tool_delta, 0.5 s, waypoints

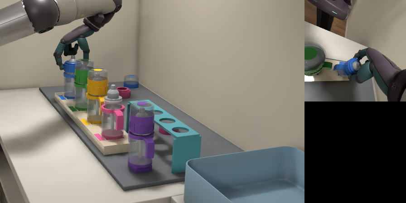R -238 373 1593, 0 100 -1, -100 0 -4, 54, tips 15 12 125, 24 81 126, 6 81 125, -10 40 66, -21 39 59. Base. Camera 1315, 1 29 96, 100 -4 0

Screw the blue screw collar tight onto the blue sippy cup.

R501500500500499604483t501518497i499489499m499490498r500500495l501501496 B500500500
